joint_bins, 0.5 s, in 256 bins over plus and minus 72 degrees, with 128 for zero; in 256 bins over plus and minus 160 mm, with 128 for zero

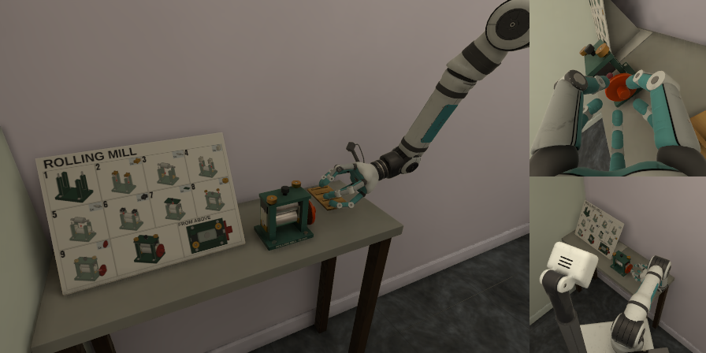R joints 34 81 79 109 65 20, 707 -170 908, 82 49 -30, -26 -14 -95, 50, tips 0 -33 147, 31 -10 147, 19 27 146, -20 27 147, -31 -10 147. Torso joints 870. Base. Camera 684 638 1364, 23 -86 -46, -97 -26 0

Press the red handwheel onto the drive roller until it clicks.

125 97 150 110 100 147 81 128 128 128 128 128 128 128 128 128 128 128 128 128 128 128 128 128 128 128
